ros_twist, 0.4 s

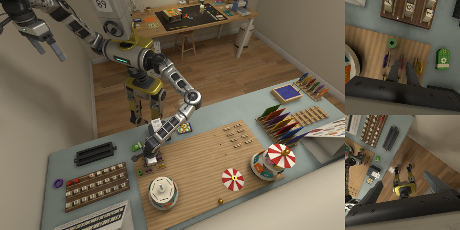R 398 -67 565, 0 0 -100, 0 -100 0, 110. L 499 349 57, 20 -21 -96, -71 -71 0, 20. Base. Camera 682 620 921, -51 -27 -82, -44 90 -2

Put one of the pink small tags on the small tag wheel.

right_twist: {linear: {x: 0.000, y: 0.000, z: 0.000}, angular: {x: 0.00, y: 0.00, z: 0.00}}
right_gripper: {position: 0.110}
left_twist: {linear: {x: 0.001, y: 0.001, z: -0.006}, angular: {x: 0.00, y: 0.00, z: 0.01}}
left_gripper: {position: 0.020}
cmd_vel: {linear: {x: 0.000, y: 0.000}, angular: {z: 0.000}}
